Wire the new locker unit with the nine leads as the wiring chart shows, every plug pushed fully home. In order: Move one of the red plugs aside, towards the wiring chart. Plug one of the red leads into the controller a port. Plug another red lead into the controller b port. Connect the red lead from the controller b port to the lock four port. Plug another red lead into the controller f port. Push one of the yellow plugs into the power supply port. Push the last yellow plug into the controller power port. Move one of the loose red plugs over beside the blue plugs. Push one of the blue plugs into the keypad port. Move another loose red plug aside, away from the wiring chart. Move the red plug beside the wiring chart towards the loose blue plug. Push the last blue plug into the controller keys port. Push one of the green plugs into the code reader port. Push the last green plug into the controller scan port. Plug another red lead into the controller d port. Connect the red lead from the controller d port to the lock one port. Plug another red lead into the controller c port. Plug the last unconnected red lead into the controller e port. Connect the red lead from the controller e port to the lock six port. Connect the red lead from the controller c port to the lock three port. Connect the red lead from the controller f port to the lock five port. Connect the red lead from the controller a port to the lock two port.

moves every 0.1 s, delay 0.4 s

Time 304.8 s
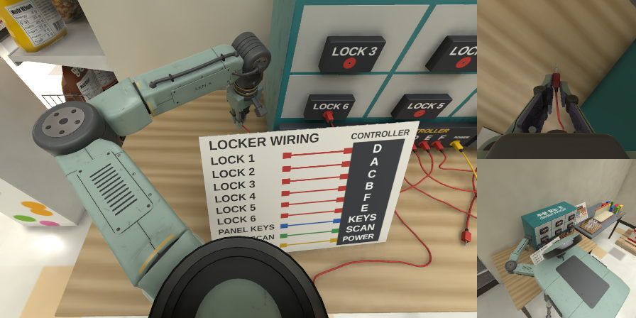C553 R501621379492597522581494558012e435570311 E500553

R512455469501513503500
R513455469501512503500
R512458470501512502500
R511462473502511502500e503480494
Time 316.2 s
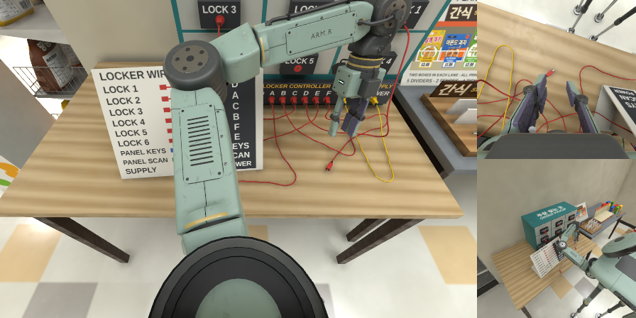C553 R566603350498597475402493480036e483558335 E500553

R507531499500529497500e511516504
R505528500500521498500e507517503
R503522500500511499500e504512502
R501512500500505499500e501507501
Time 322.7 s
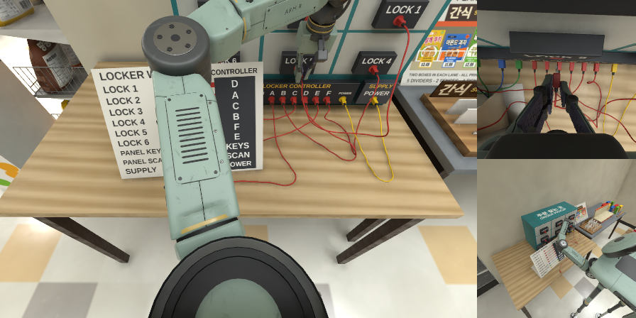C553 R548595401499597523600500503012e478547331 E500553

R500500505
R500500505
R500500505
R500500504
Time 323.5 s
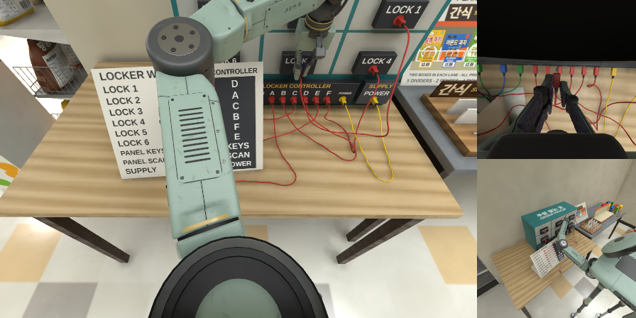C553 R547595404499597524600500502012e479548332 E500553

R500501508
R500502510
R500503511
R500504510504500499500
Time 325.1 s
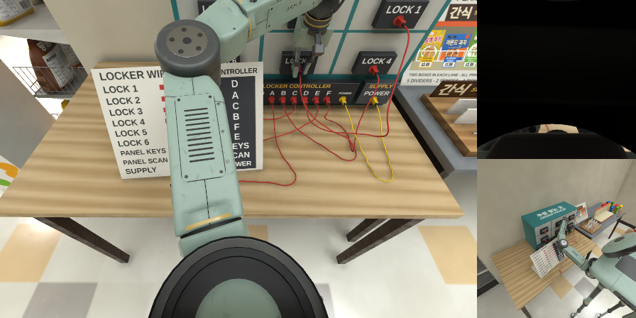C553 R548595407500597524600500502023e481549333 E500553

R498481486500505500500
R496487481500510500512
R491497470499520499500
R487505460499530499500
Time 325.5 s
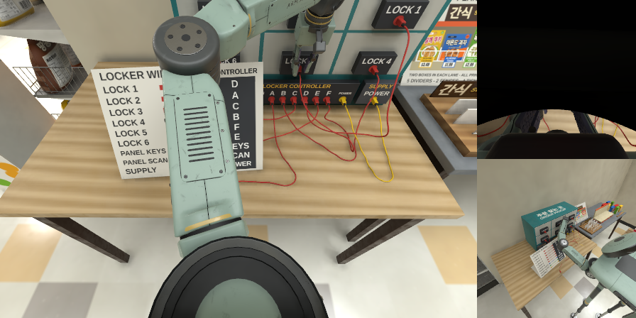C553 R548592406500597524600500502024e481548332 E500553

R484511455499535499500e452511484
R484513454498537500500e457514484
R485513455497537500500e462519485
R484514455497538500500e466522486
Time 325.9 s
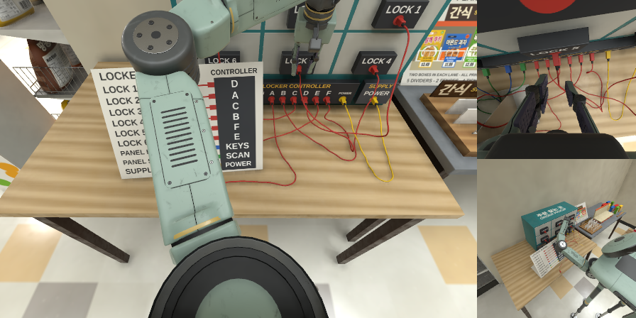C553 R545588395505597523598499479035e473545329 E500553

R483514456498538500500e470523486
R482514457498538500500e473524486
R480514460497538501500e477523487
R477515462497538501500
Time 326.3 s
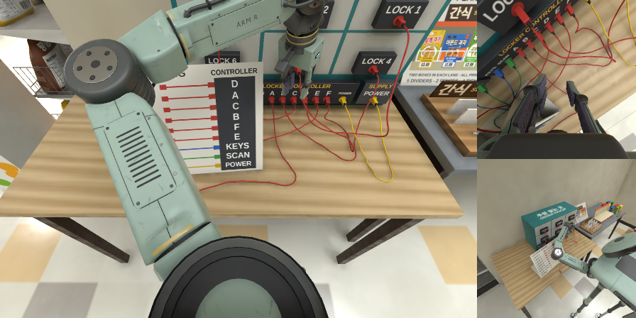C553 R538593375517597516573499431036e454551322 E500553

R473515465498538501500
R471515469498537501500e482522485
R468515470498538502500e482519483
R466515473499538502500e482506479
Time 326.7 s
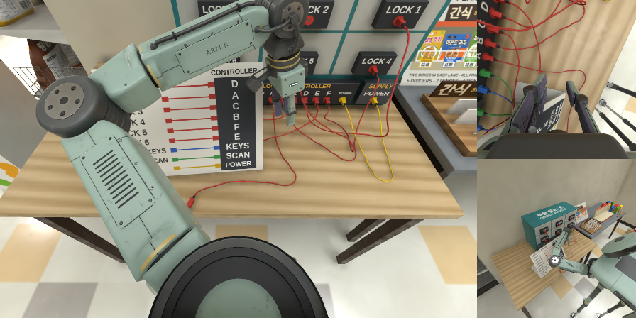C553 R530599357521598503524498403036e441561315 E500553

R462515476499538501500e478492471
R460515479499538501500e479490470
R460515481499537500500e481489469
R458515482499538500500e482484466
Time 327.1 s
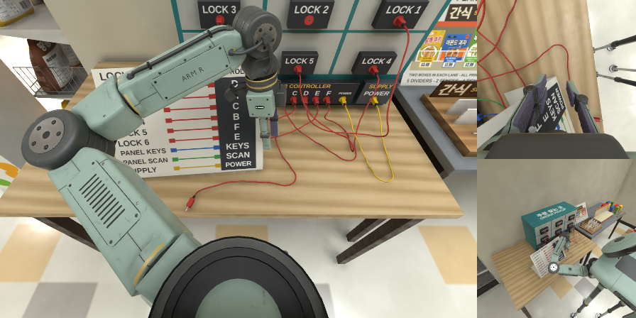C553 R517605344517598491469497405036e432571308 E500553

R458513483500537499500e484486465
R458511483499537499500e486488466
R457511483498537498500e488487465
R459511483498537498500e490484465
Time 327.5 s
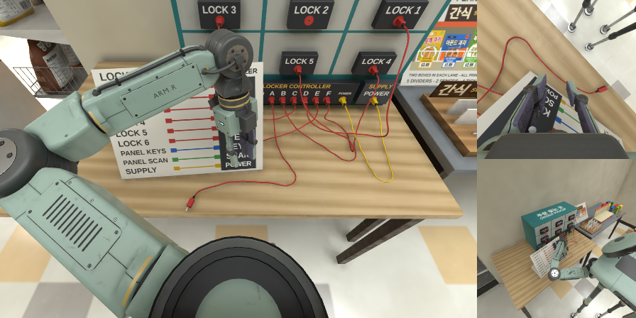C553 R497613333508598482418496442036e421566291 E500553

R463512484498534498500e492489469
R468514486498529499500e493502476
R477517490498520499500e494509483
R488517495499512500500
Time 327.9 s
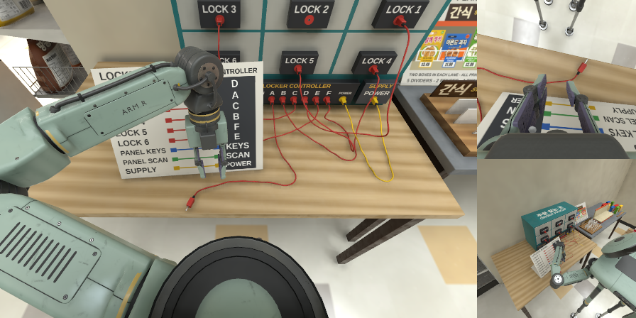C553 R479618326500598478400498493036e416560275 E500553

R495510498
hold
R500500500500500500500
hold
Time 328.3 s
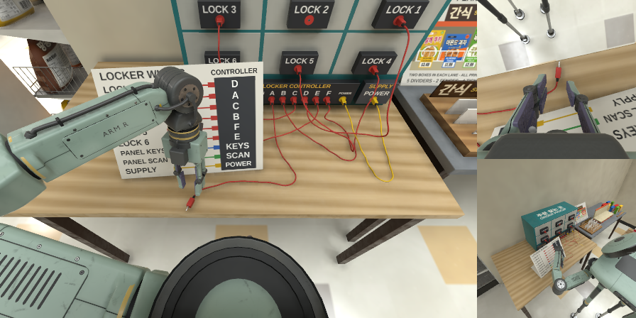C553 R469624321495597477403501523036e414562268 E500553

R501501500499501500485
R501507498496503501500
R501513496493505502500
R500516496494504502500
R500516498
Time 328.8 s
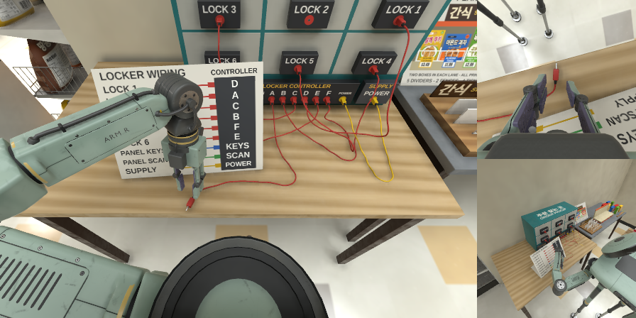C553 R469626321494597477404500526036e413563267 E500553

R500515499
R500513500500501500500
R500508500
R500503500500500500479
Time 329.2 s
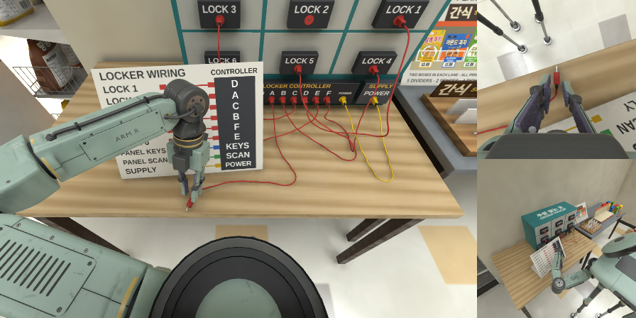C553 R469630320490595470405500532021e414565272 E500553

Re501496501
hold
hold
R500500500
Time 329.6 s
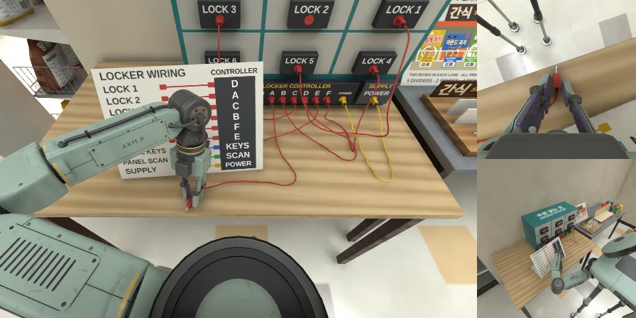C553 R469636320490595469405501533021e414568272 E500553

hold
hold
hold
R501497501500499500500
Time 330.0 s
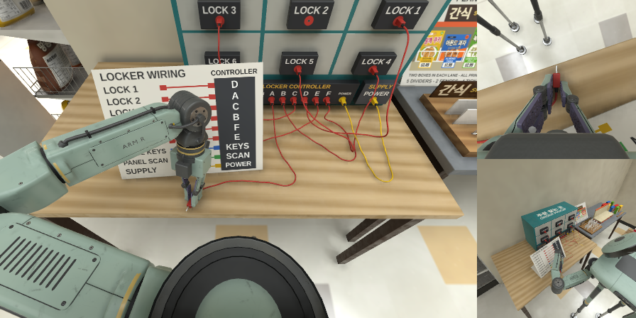C553 R469636320490595469405501532013e414568273 E500553

R505485502501496500500
R510471503502492500500
R520461505504483499500e504480502
R529457509506475499500e506476505
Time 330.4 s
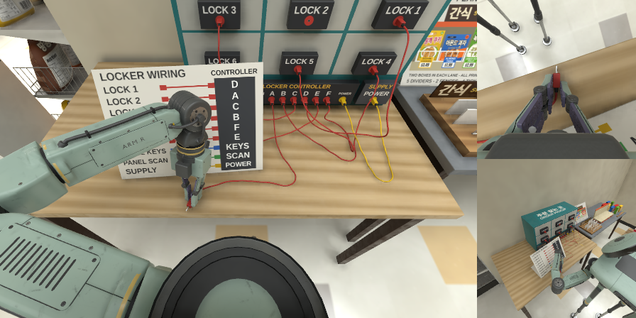C553 R469636320490595470405501532012e414568272 E500553

R536460511505471499500e509474510
R539464512504469499500e512473514
R541466514504467500500e514470515
R542466514503466500500e516472517
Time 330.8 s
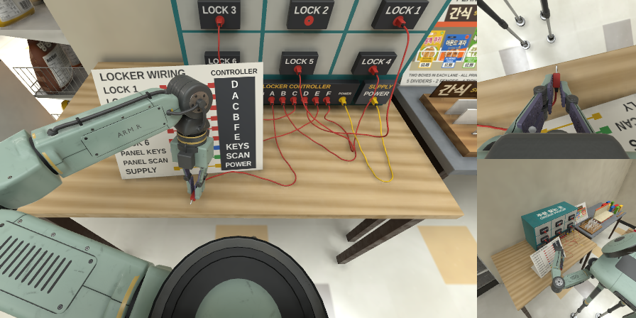C553 R474625321495596472402500519012e415562273 E500553

R543468513502466500500e515486523
R542469513502466501500e514497528
R542470514501467501500e516497530
R542470514501467501500e519498532
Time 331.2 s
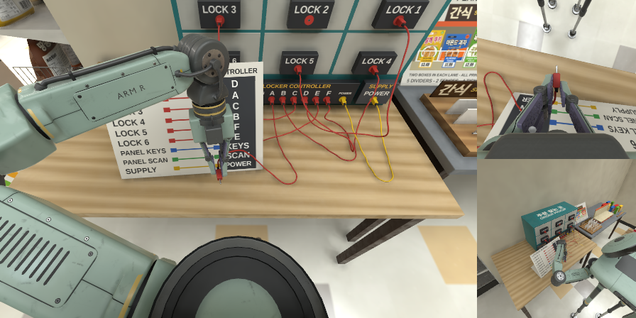C553 R490608326505598480404500473012e420549278 E500553

R540472513501468501500e521496531
R536475511501472501500e521496528
R527481509501479500500e518495520
R517488506501486500500e512498513
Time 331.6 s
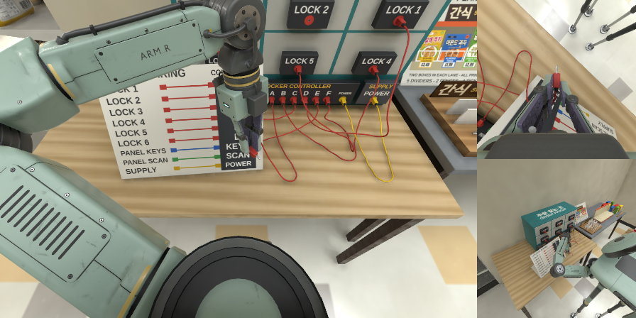C553 R508594332512598487429499430012e427545290 E500553

R509494503500492500500e506500507
Re501501502
hold
hold
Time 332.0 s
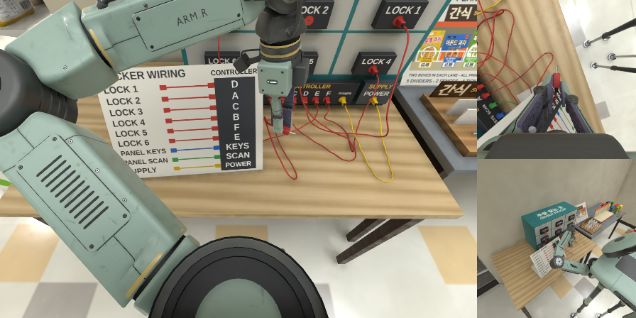C553 R523584337514599494462500407012e436543302 E500553

R509495514503492500500e508497507
R518490528505484501500e518496517
R525487539506477501500e527497525
R528487544507472501500e532496526
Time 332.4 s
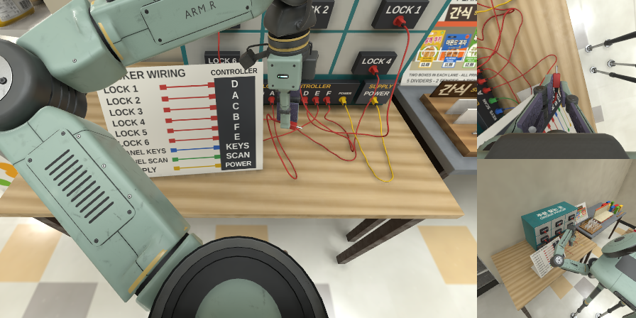C553 R526582338515599495469500405012e437542303 E500553

R527487545507468500500e533499526
R522489541506467499500e530497520
R517490539505466498500e526502518
R513492536504467497500
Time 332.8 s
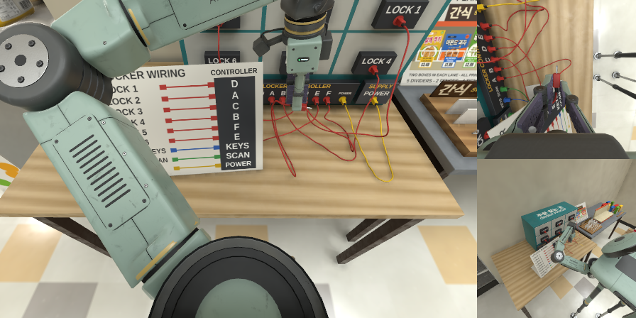C553 R534578351514599505495506400012e444541310 E500553

R511493535503466496500
R508492533502467496500
R506490532501467495500e522499510
R504489531501467495500e523501510
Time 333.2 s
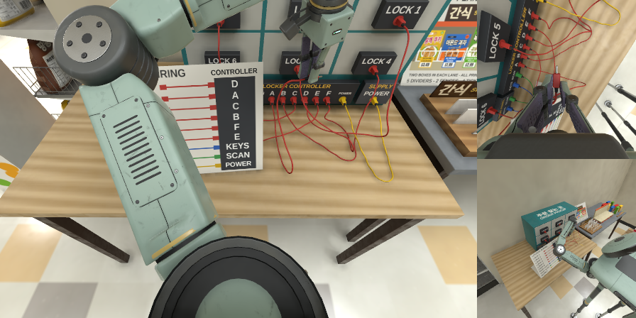C553 R543573369509598517543512411012e458541320 E500553

R503486530500467496500e526495507
R503483529499467496500e530490505
R503482527499469496500e531490504
R502484526499472497500e532492503
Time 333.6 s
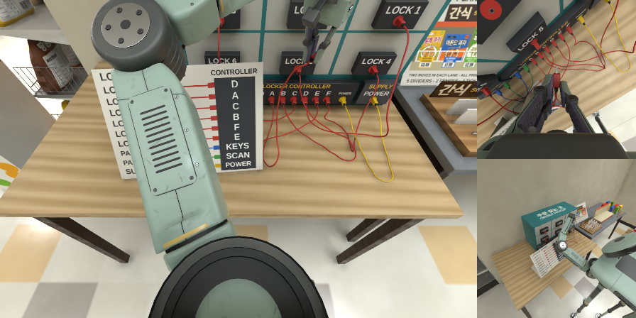C553 R546569383506597522581508442012e468539324 E500553

R502489522500480498500
R501493517500488499500
R500497510500495499500
hold
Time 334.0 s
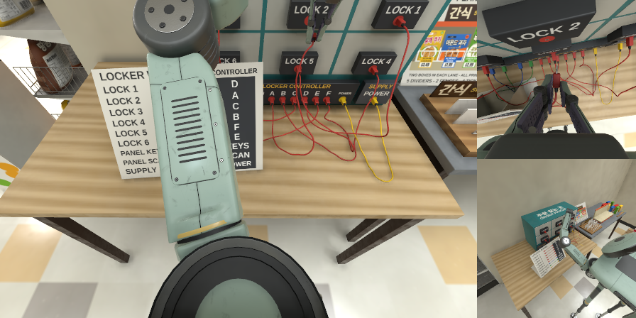C553 R548562395501598521599502486012e481536327 E500553

R500501500501500500500
hold
hold
hold
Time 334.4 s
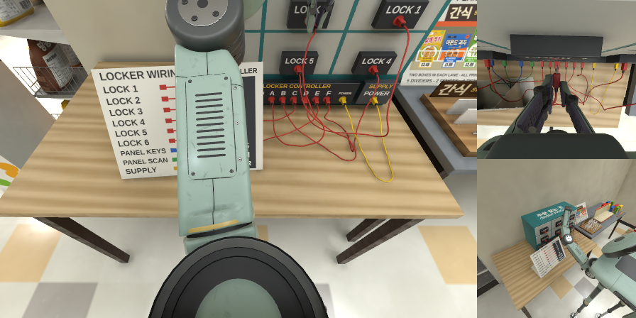C553 R548559401500598521600500502012e491535328 E500553

hold
R499500503499500500500
R499500507
R500500507
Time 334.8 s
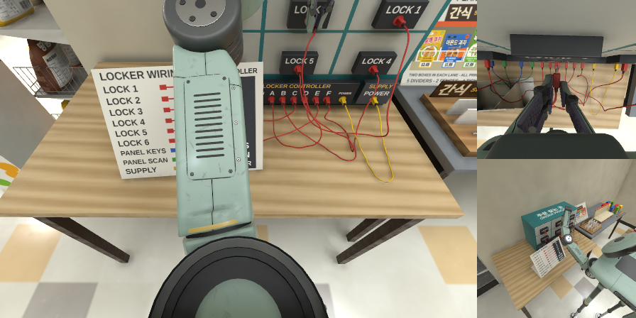C553 R548560401500598522600500502012e490535328 E500553

R500500506
R499499505
R500500505
R500500503
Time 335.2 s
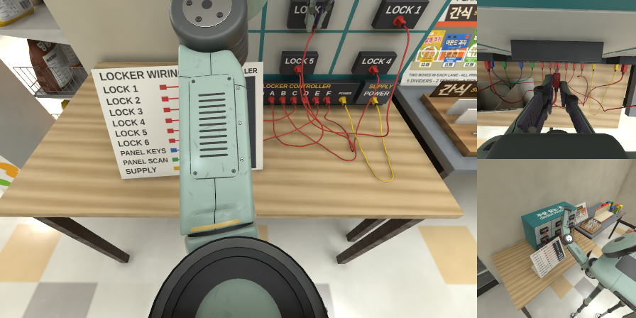C553 R548560403500598520600500502012e493536329 E500553

hold
hold
R500500505
R500501508
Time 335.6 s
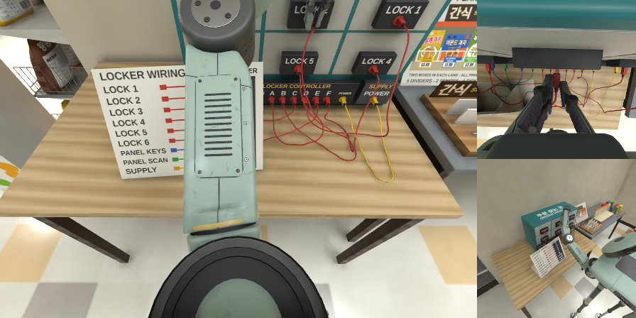C553 R548560405499598520600500502012e494536329 E500553

R500502510
R500503511
R500504510504500500500
R500504506505500500500
